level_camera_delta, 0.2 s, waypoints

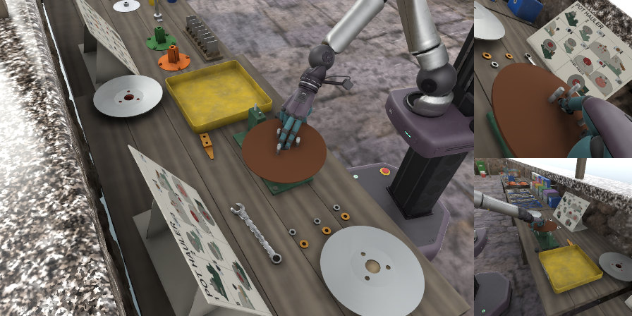R 183 799 840, -11 98 -17, -52 -20 -83, 94, tips 17 15 108, 23 121 117, 4 126 120, -10 41 66, -21 39 59. Base. Camera 1674, 1 73 68, 100 -1 0

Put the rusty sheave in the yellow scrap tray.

R501485500519500488486t499501499i500500500m500493504r500501500l500500500 B500500500
